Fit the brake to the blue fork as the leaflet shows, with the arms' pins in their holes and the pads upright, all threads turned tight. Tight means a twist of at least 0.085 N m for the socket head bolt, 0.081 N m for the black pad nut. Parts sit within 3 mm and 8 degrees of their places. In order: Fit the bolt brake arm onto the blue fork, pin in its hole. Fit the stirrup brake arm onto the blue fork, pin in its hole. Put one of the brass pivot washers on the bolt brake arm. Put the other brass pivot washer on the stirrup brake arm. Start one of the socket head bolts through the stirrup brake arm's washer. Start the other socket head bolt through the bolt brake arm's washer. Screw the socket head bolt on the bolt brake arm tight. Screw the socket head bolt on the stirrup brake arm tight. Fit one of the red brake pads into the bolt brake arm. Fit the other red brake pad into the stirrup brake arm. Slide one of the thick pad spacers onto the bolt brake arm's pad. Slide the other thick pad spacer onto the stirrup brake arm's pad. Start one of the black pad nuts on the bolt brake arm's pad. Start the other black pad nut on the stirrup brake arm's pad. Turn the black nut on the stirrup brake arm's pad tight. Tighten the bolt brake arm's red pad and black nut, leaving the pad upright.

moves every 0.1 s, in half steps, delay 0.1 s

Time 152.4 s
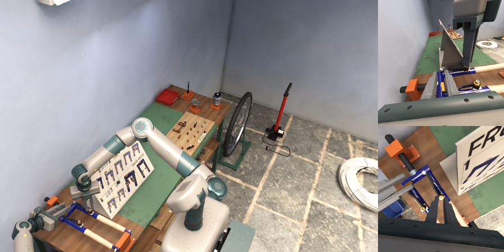C541 R395859494500600500588500547016e462762539 L367858495541543581589500455024e385818369

R498494493500360500500
R495496488500360500500 L504498501500500500500
R494498484500360500500e487532496
R492498479500360500500e486528492
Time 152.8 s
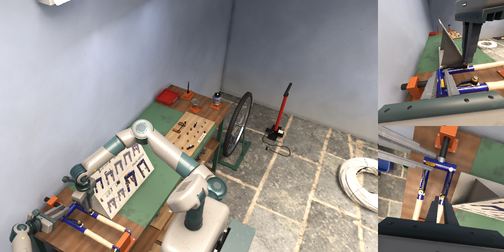C541 R395858493500600500524500597016e461767541 L366858494541543581589500455024e385818368

R492498477500360500500e484526489
R490496476500360500500e483528487
R490498476500360500500e483530487
R489498474500360500500e480528482
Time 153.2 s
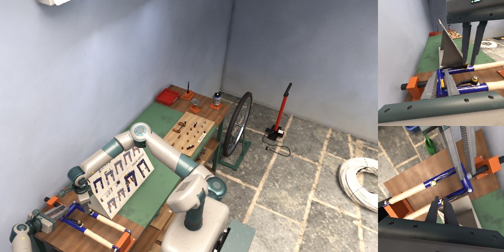C541 R393858489500600500444500583016e459771539 L366858494541542581589500455024e385818368

R490498472500360500500
R489496474500360500500
R490496472500358500500
R491496474500358500500
